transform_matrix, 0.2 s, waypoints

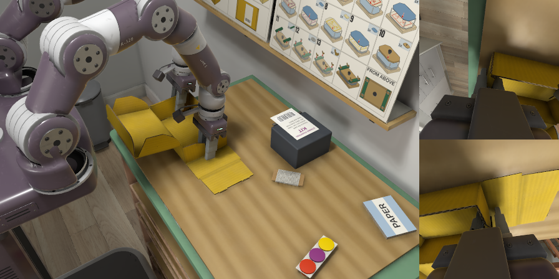R 431 -118 26, -16 0 -99, -1 -100 0, 26. L 456 96 43, -21 7 -98, 0 -100 -8, 14. Base. Camera 44 -857 814, 35 66 -67, 85 -52 -6
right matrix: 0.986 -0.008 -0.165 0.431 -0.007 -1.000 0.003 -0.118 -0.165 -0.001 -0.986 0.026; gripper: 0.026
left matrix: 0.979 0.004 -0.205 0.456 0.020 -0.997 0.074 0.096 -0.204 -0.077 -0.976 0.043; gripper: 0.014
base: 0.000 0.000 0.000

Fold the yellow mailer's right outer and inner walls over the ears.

right matrix: 0.984 -0.010 -0.178 0.428 -0.009 -1.000 0.008 -0.115 -0.178 -0.006 -0.984 0.018; gripper: 0.030
left matrix: 0.979 0.007 -0.205 0.457 0.024 -0.996 0.083 0.095 -0.204 -0.086 -0.975 0.043; gripper: 0.009
